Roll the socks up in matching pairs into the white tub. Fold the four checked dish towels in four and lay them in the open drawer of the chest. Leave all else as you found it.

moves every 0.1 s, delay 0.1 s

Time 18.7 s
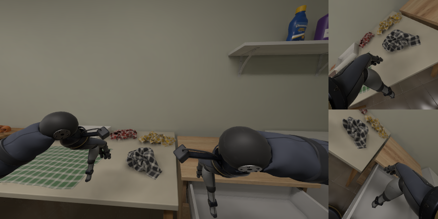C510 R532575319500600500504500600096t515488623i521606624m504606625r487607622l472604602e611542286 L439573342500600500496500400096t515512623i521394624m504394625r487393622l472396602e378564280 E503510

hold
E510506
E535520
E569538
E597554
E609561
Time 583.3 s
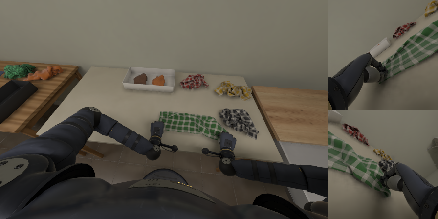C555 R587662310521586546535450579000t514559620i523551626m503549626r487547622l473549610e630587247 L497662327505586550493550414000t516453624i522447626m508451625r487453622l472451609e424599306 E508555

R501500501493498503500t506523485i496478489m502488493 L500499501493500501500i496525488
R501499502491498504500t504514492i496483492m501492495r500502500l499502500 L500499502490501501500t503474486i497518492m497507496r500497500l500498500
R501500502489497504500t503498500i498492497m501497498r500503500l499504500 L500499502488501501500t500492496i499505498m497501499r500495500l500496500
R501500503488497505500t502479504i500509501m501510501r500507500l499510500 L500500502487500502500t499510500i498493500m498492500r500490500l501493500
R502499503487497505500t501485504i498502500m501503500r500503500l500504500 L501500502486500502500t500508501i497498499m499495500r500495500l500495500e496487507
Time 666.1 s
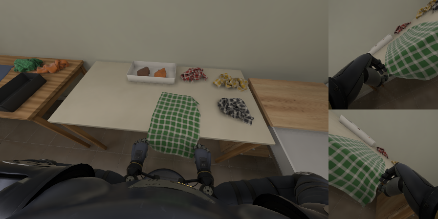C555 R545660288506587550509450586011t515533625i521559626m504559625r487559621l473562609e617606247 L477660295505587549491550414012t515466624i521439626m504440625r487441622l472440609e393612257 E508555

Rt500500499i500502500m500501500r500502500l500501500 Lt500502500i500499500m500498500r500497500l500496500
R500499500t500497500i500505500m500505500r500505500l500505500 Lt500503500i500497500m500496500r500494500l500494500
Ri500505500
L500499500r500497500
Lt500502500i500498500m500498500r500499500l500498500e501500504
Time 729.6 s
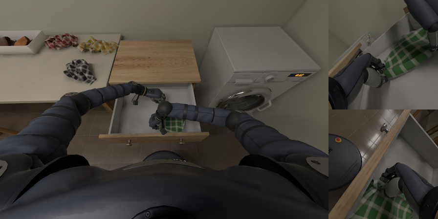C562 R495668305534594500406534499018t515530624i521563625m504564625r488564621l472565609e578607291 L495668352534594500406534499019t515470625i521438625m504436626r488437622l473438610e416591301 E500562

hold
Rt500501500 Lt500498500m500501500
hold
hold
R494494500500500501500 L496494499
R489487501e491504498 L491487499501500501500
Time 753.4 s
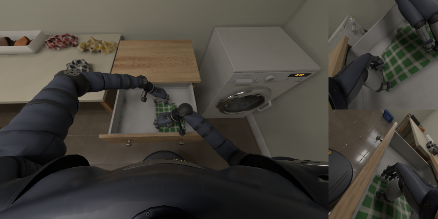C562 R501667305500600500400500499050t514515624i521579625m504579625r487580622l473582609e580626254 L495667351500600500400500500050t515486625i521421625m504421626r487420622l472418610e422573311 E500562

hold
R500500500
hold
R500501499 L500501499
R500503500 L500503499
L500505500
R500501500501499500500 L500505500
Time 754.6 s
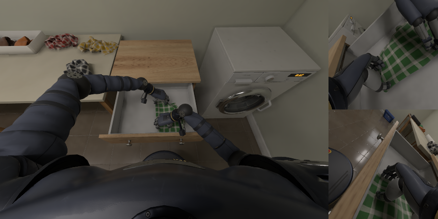C562 R501668305500600500400500499050t514515624i521579625m504579625r487580622l473582609e581626253 L495670351500600500400500500050t515486625i521421625m504421626r487420622l472418610e423576311 E500562

R500502499 L500504500
R500502499 L500503500
R500502500 L500502500
R500502500 L501502500
R500502500 L501503500
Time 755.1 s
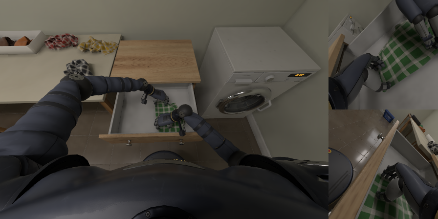C562 R501669305500600500400500499050t514515624i521579625m504579625r487580622l473582609e581626253 L495672351500600500400500500050t515486625i521421625m504421626r487420622l472418610e424578310 E500562

L500504500
R500501500 L499505500
R500502500 L500505500
R500502500t501501500r500498500l500498500 L500505499t500499500m500501500r500503500l500503500
R500502500t501506500i500497500m500499500 L499505499t500492499i500504500m500502500r500506500l500506500
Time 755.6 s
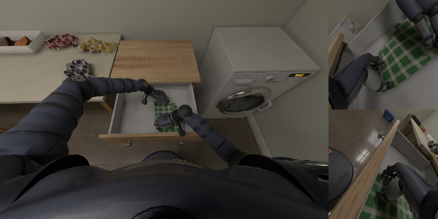C562 R501670305500600500400500499050t514515624i521579625m504579625r487580622l473582609e580626253 L496673351501600501400501499050t515486625i521421625m504421625r487420622l472418610e424579310 E500562

R500502501t500502500i500498500m500498500 Lt501483497i500508499m500504499
R500502501t500506500i500497500 Lt501479496i500511498m500506499r500504500l500504500
R500502501t500501500i500498500m500497500r500498500l500498500 Lt501484496i500511498m500507499r500504500l500504500
Rt500504500i500497500m500499500r500494500l500494500 Lt500494499i500507499m500505500r500505500l500505500
R499502500t501511498i500493499m500497500r500493500l500493500 L498504500t500501501i500503500m500503501r500505500l500505500
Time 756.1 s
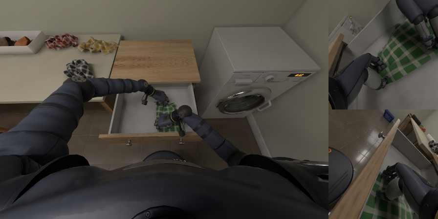C562 R501671305500600500400500499042t515520624i521576626m504577625r487578622l473580609e580626253 L496674351501600501400501500023t516466621i521430624m504427624r487427622l472425610e424580310 E500562

Rt500502500i500498500m500499500 Lt500505502i500500501m500501501r500502500l500502500
R500502500t501509498i500494499m500496499r500496500l500496500 Lt499512503i500496502m500499502r500498500l500498500
Rt499496501i500499500m500497500r501500500l499500500 L498505500
R500502501t500503500i500497500m500499500r500498500l500498500 Li500495501m499499502
R500502501t500510498i500494499m500498500r500498500l500498500 L498505499t500505501m499499502
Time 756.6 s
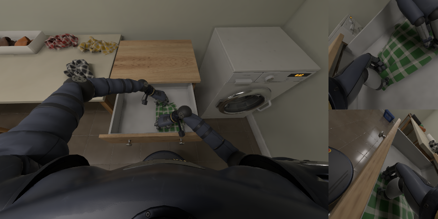C562 R501672306500600500400500499030t515526623i521570625m504572625r488570622l472572609e580626253 L496674351501600501400501500030t515475624i521432625m504430624r487429622l472427610e425580310 E500562

R500502501t501516496i500492498m500496499r500497500l500497500 Li500495501m499498502
R500502500t501509498i500495499r500497500l500497500 L498505500t500501500
R500502500t499488503i500506502m500500501r500503500l500503500 Li500495501
R500502501i500508502
R500500501 L500501501500500500500t500499500
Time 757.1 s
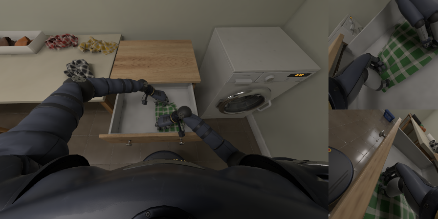C562 R501673305500600500400500499016t516536622i521565624m504569624r488568622l473570609e580627253 L496673351502600501400502500034t515478624i521430625m504430625r487428622l472427610e424580310 E500562

Rt500494500i500504500
Rt500496500i500503500 Lm500498501
Rt500497500 Li500499500
Rt500497500
Li500501500
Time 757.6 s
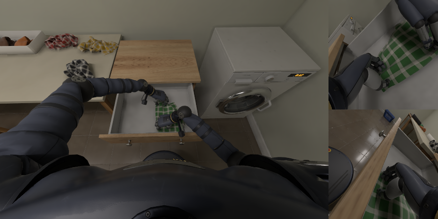C562 R501673305500600500400500499035t515522624i521571625m504571625r488571622l473573609e580626253 L496673351502600501400502500035t515477624i521427626m504429626r487428622l472427610e424580310 E500562

R500502500 L500503500
R500504500 L500504500
R500505500 Li500501500m500498501
R500505500t500500501i500501501 Lt500499500i500501500m500500501r500504500l500504500
L499505500t500493499i500504499m500502500r500506500l500506500
Rt500501501 Lt501488497i500507498m500503499
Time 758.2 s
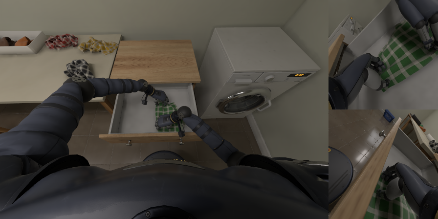C562 R501674306500600501400500499035t515521624i521571625m504571625r488571622l473573609e580627253 L496673352502600501400502500033t515477624i521428626m504430625r487429622l472427610e424580310 E500562

R501505500 Lt501487497i500507498m500503499r500504500l500503500
Rt501501500 L499505500t500494499i500504500l500502500
R501504500t501502499i500502500 Lt500501501
L498505500t499504501i500500501m500500501r500502500l500502500
Lt500504501m500500501r500502500l500502500
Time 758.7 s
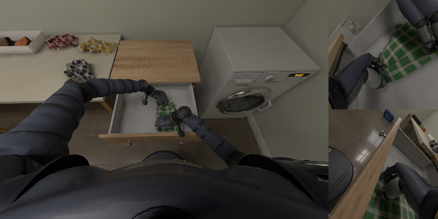C562 R501673306500600501400500499034t515522624i521571626m504571625r488571622l473573609e580627253 L496674351502600501400502500017t516467623i521435625m504434624r487436622l472434610e425580310 E500562

Rt500501500i500501500r500497500l500497500
R500505500t501513498i500493499m500496499r500494500l500494500 Lt500503501r500499500l500499500
Rt502526493i500486497m500493498 Lt500504501i500498501m500498501r500496500l500496500
Rt504536487i499481495m500490497 Lt500505501i500497501r500494500l501494500
R501504500i499483495m500491498r500497500l500497500 Lt500503501i500498501m500499502r500497500l501497500
Rt501509497i500491498r500495500l500495500
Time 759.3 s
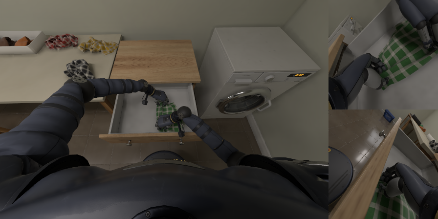C562 R501674306500600501400500499000t517547618i520560623m504563623r488565622l473567609e580627253 L496674351502600501400502500024t515472624i521434625m504433624r487433622l472431610e425580310 E500562

R501503501t500500501i500494499m500498500r500495500l500495500 L498505500t499501501
R501504501t500496503i500496500m500499501r500495500l500495500
R501505500t499494503i500498500r500496500l500496500
Rt499492503i500499500
Rt499494503m500500501r500498500 Lt500500499i500499500m500501501r500501500l500501500
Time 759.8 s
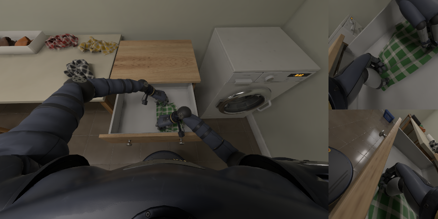C562 R500674306499600501400499499002t516543621i521558624m504560624r488559622l473560609e580627253 L496673352502600501400502500024t515473625i521434625m504434625r487433622l473431610e425580310 E500562

Rt499493502i500502501m500502501r500501500l500502500
Rt499491502i500505501m500504501r500506500l500506500
Rt499489502i500507501m500505501r500508500l500508500 Lt500498500r500504500l500504500
Rt500489503i501507502m500505502 Lt501493499i500503500m500501500r500505500l500506500
R502504501t500489503i501507502m500505502 Lt501487497i500506499m500503499
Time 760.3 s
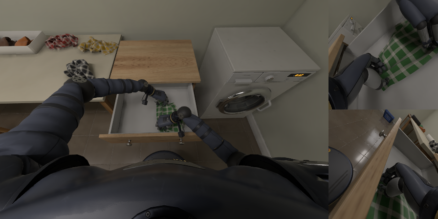C562 R500674306499600501400499499011t515536622i520561624m504562624r487564622l473566609e580627253 L496673352502600501400502500023t515472624i521434625m504435625r487435622l473433610e425580310 E500562

Rm500504502r500499500l499500500 Lt502481494i500510497m500505498r500503500
R501505500t500490502r500499500l500499500 Lt501483494i499510497m500505499
R501505500t500496501i500503501m500501501r500496500l500496500 L497505500t501486495i499508497m500504499r500502500l500501500
Rt500504499i500499500m500499500r500495500l500494500 L498505500
R501504500t501511497i500495499m500497499 Li500507498m500504499r500502500l500502500
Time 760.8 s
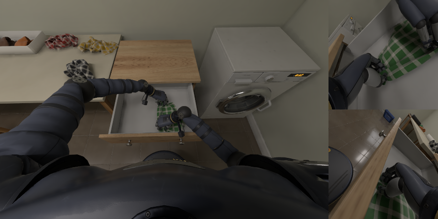C562 R501674306499600501400499499017t515532624i521563625m504564625r487564622l473566609e580627253 L496674351502600501400502500003t516458620i520441623m504439623r487440622l473437610e425580310 E500562

Rt502517494i500492497m500495498 Lt500493497i500506499m500503500
R501504500t502519493i499490497m500495498 Lt501492497i500507499m500503500r500502500l500502500
Rt502515494i499491497m500495499r500499500l500499500 Lm500504500
R501504500t501511496m500497499 Lt500492497r500502500l500502500
Rt501510496m500497499r500498500l500498500 Lt500494499i500505499m500503500
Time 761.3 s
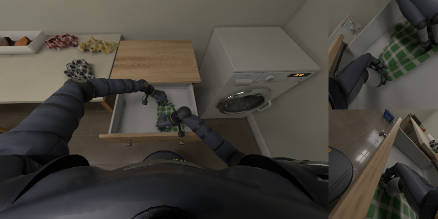C562 R501674306499600501400499499000t516545620i520558624m504560624r488559622l472561609e580627253 L496674351502600501400502500002t517458621i520442624m504440624r487442622l473440610e425580310 E500562

Rt501509496i500493498r500498500
R501504501 L497506500r500501500l500501500
Rt502512495i500491497m501495499l500499500 Lt500491496i500507497m500504499r500502500l500502500
Rt502517492i500488496m501494498r500499500 Lt500490496i500508497m500505499
Rt503522489i499485495m500492498 Lt501486494i500510497m500506499
Rt503525486i499483493m500491497r500499500l500499500 Lt502477489i499515494m501508497
Rt503526485i499482493r500499500 L497505500t503473486i499517493m501509497
Rt504527484m501490496r500498500l500498500 Lt503471484i499519492m501510496r500501500l500501500
R501504500i499482492 L498506500t503471483m500510496r500501500
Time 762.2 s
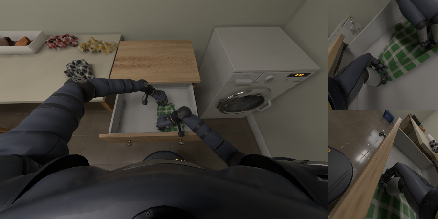C562 R501674306499600501400499499000t516545621i521558624m504559624r488556622l473558609e580627253 L496674352502600501400502500000t517456622i521442625m504442624r487445622l473443610e425580310 E500562

Ri499481492r500498500 Lt503471483i499520491m500510496r500502500
R501504500t504528484m500489496l500499500 Li498521491l500501500
Lt503471483m501510496
Rr500499500l500499500 Lm501510496l500501500
Rt501528484m501490496r500499500l500499500 Lt501469482i490517492m501511495r500501500l500502500
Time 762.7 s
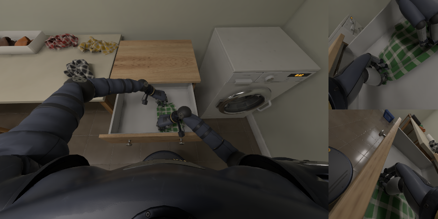C562 R501674306499600501400499499000t519546621i526556624m504557624r488554622l473556609e580627253 L496674352502600501400502500000t519456622i530445624m504442625r487447622l472445610e425580310 E500562

Rl500499500
Rl500499500 Lt502470483i492519492
Rt501529483r500499499 Li498522490m500511496
Rl500499500
R501504498i493481492 L498505502
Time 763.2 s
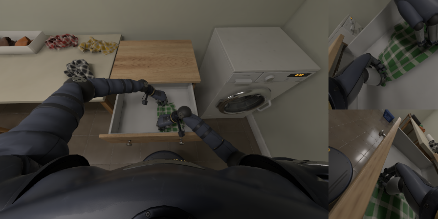C562 R501674306499600501400499499000t520546621i526557625m505557625r487554622l473555609e580627253 L496673351502600501400502500000t516455621i521442625m504443625r487448622l472447610e425580310 E500562

R501499498m500490495r500499500 L498500501m501511495r500501500
R500493499 L498495500
R499488500i502477490r500499500 L499490501t503470482i497523490m501512495
R499485500m501491496r500499500l500499500 L500486501500500501500
R499484499t504528483 L501483501r500501500l500501500
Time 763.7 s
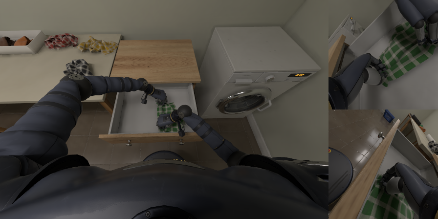C562 R501669305500600500400500499000t518548621i522559626m504555624r487552621l473554609e580626253 L496669351501600500400501500000t517454621i521442626m504444625r487449622l472447610e423576311 E500562

R500484499499500500500r500499500 L500482501500499501500t503470482
R500483499 L500482502i499525489m501512494
R499481499499500499500 L501481502
R499479499i496477490 L501479502r500501500l500501500
R500478500 L501477502500500501500
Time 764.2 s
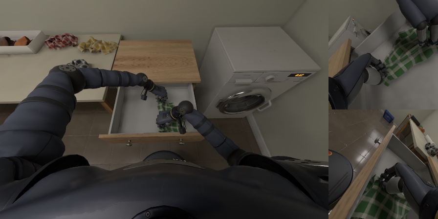C562 R500659305501600500400501499000t519548621i523559626m504555624r487552622l473553609e580626256 L496660351500600500400500499000t520453621i522440626m505445625r487450622l472448610e421568313 E500562

R502478500 L503477502
R505477500m501491496 L506476502
R507476501r500499500 L509475503
R509476501 L511475503
R510477500t503528483l500499500 L512475503
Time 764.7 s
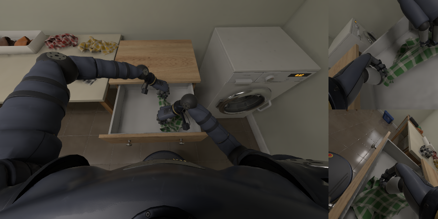C562 R503648306501600500400501499000t518548621i521559626m504554624r487551621l473553609e581625259 L500648352499600500400499499000t520453621i522440626m505445625r487451622l472448610e421560314 E500562

R511476500 L513475502
R510476500 L513475502
R509477500 L512476502
R508478500i498476489 L511477503
R508479500 L509478503
